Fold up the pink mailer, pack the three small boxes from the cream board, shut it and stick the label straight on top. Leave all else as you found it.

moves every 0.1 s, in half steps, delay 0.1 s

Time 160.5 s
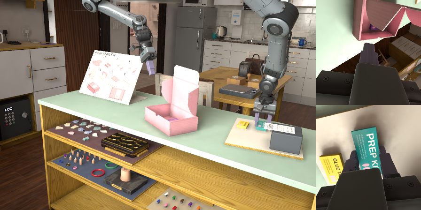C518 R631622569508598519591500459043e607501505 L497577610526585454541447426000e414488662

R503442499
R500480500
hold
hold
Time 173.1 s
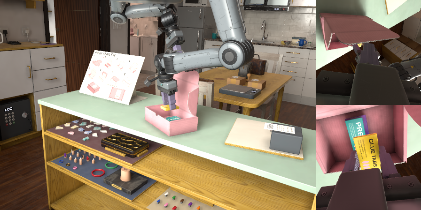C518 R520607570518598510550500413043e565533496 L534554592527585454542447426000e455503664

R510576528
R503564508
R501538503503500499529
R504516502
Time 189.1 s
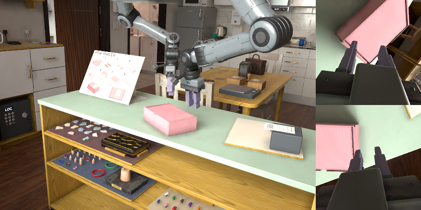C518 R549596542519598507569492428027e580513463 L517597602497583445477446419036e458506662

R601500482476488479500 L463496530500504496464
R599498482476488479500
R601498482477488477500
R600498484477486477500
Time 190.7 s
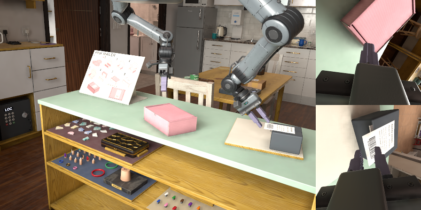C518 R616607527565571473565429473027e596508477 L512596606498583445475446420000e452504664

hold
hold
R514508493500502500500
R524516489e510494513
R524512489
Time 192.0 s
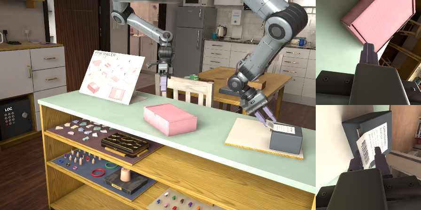C518 R622605524565571472565430472027e598505476 L512596606498583445475446420000e453503664

hold
hold
hold
hold
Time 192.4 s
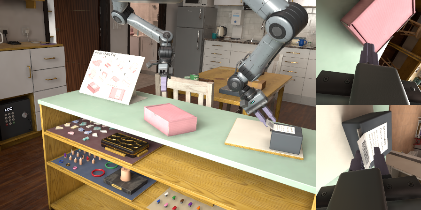C518 R622605524565571472565429472009e598505476 L512596606498583445475446420000e453503664

hold
hold
R503496499
R505484498
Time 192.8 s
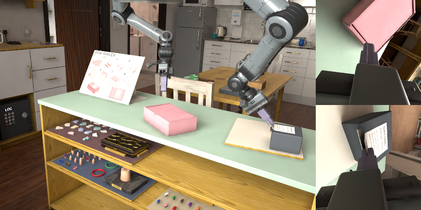C518 R622605524565571472565429472000e598505476 L512596606498583445475446420000e453503664

R509470495
R517456492
R521448492
R523448492
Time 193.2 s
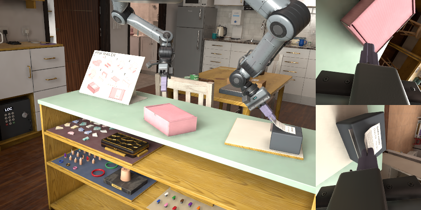C518 R624597523565571472565429472000e596502469 L512596606498583445475446420000e453503664

R518450493
R510438498
R502428501
R498452499
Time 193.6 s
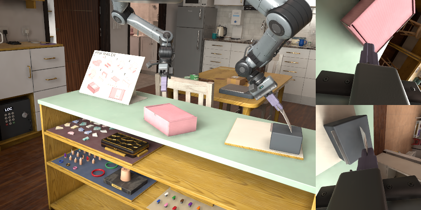C518 R628584522565571473565430472000e589503460 L512596606498583445475446420000e453503664

R499484497
hold
hold
R474490535499492502500
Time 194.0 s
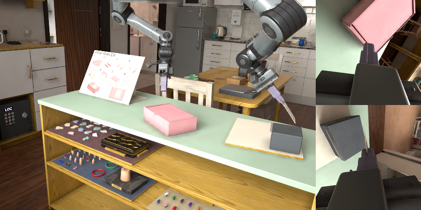C518 R627580522565571472565429472000e588503458 L512596606498583445475446420000e453503664

R450482566499482506500e480540522
R429488570499478506500e481538524
R416496553499476506500
R411500540499476506500
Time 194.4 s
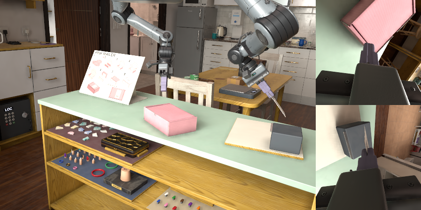C518 R615578534565573481571432481000e584510463 L512596606498583445475446420000e452504664

R409504535499478506500
R405508533499478506500
R405508533499478508500
R406508532499478508500
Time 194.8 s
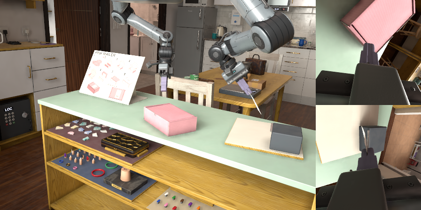C518 R595579541564576492576435495000e583514468 L512596606498583445475446420000e453503664

R406508532499478506500
R406508532501478507500e477532534
R405508533501478509500
R404508531499476508500
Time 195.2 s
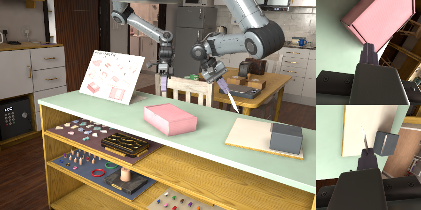C518 R574580549560580503579440508000e578521475 L512596606498583445475446420000e453503664

R406508532499476506500
R406508532499478506500
R408508532499478506500
R407508534499478506500
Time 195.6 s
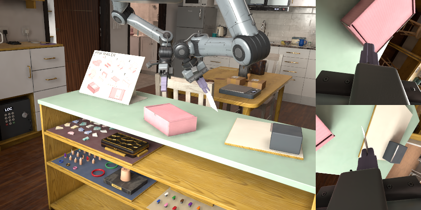C518 R553582556555583513579444523000e572528485 L512596606498583445475446420000e453503664

R408510537499478508500
R414514544499478508500
R421520553499478506500
R433526565499482506500e467518577
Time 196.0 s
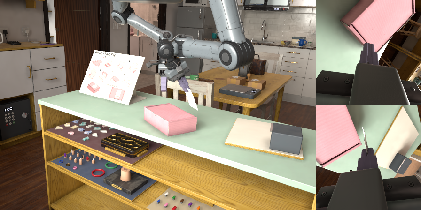C518 R533585565548585521577448537000e564533498 L512596606498583445475446420000e453503664

R445532568500486504500e472510580
R460536537501492503500
R469536502
R471540481499500502500
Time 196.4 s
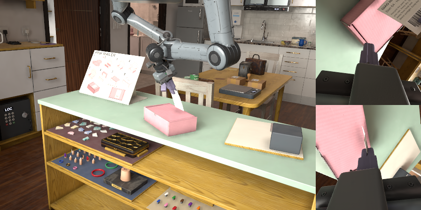C518 R522592575544586525575449543000e561535512 L512596606498583445475446420000e453503664

R467546480
R470548485
R475550487
R485546489
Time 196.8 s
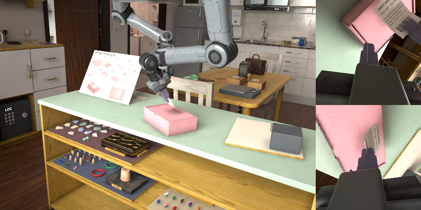C518 R516602571544586525575449543000e560533521 L512596606498583445475446420000e453503664

R492538494
R497522497
hold
R500500500
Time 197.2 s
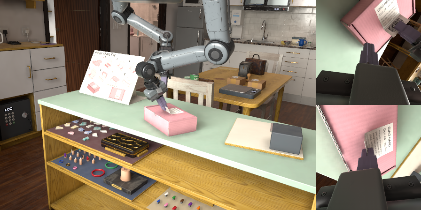C518 R514609570544586525575450543000e561532526 L512596606498583445475446420000e453503664

hold
hold
hold
hold
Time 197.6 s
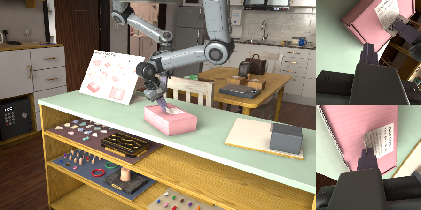C518 R514609570544587525575450543000e561532526 L512596606498583445475446420000e453503664

R499498502
hold
hold
hold
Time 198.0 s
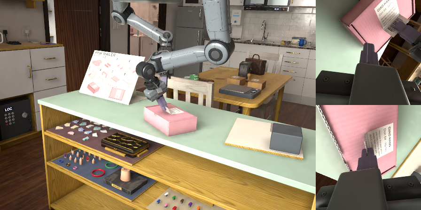C518 R514609570544587525575450543000e561532526 L512596606498583445475446420000e453503664

L519508471
L539514440e548524479
R503500497 L547516426
L549516432
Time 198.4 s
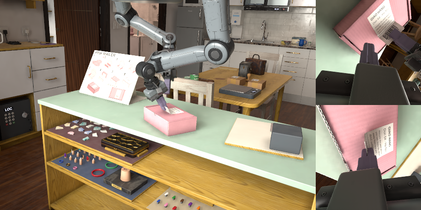C518 R514609570544587525575450543000e561532526 L519599595498583445475446420000e461508660

L544518432
L544522432
L539534439
R500500500500500500514 L532544446
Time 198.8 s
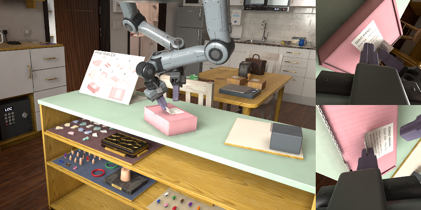C518 R514609570544587525575450543000e561532526 L529605581497583445475446420000e472515651

L518544468
L506534492
L499518502
L499506502
